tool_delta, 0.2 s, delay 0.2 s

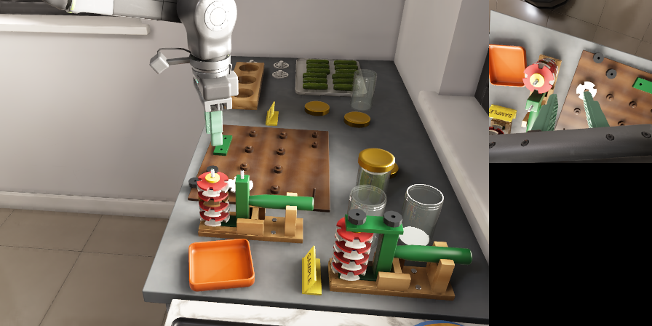R -61 417 732, 0 100 0, -26 0 96, 37. Base. Camera 596, 0 55 83, 100 1 0

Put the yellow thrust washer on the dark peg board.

R516440525500500541500 B500500500
